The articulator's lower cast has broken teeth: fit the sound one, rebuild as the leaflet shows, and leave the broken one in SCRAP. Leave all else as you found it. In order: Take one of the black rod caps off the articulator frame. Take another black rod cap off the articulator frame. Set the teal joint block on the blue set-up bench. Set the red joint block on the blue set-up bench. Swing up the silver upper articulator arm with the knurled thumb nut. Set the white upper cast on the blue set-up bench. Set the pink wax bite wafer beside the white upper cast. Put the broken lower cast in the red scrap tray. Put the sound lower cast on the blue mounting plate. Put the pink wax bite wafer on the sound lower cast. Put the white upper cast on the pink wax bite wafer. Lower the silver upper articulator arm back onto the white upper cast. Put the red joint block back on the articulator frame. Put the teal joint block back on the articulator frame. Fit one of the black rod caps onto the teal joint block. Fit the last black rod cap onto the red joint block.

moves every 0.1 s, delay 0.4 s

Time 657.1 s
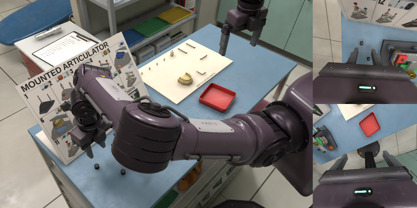C546 R565621424500600500590500544110e642556420 L456674371500600500563500578040e499581313

L530487539e498495524
L531494539500499500500e496497526
L531499539
L528505536
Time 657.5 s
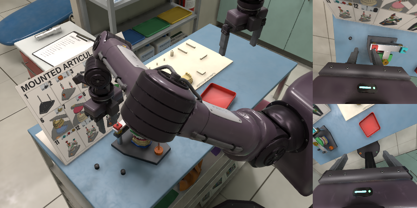C546 R565621425500600500590500544110e642556420 L468662386500600500562500578040e502572322

L524512530e492508524
L517518520e487516517
L508522509e487517510
L503521502
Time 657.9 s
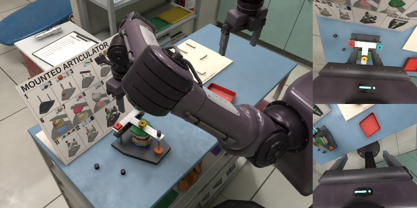C546 R565621425500600500590500544110e641556420 L481660403500600499561501579040e502571334

L501516500501500500500
L501509499
hold
hold
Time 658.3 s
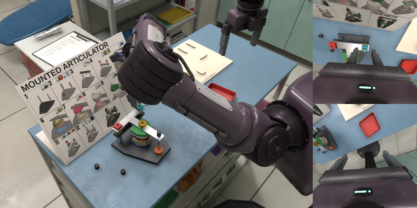C546 R565621425500600500590500544110e641556420 L487669411500600499561500579040e497577339

hold
hold
L501499499500500500460
hold
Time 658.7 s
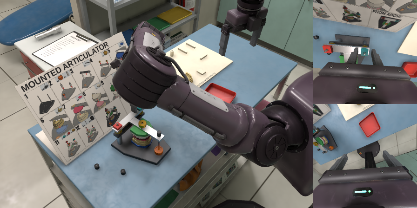C546 R565621425500600500590500544110e642556420 L487672411500600500561500579040e496578340

L502499500
hold
hold
hold
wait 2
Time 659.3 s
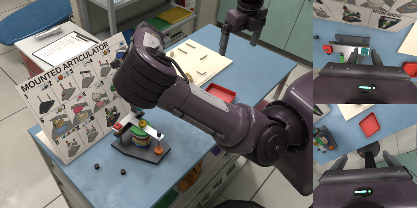C546 R565621425500600500590500544110e642556420 L487672411500600500561500579032e496578340

L502494500
L502485500
L502476499
L502471498
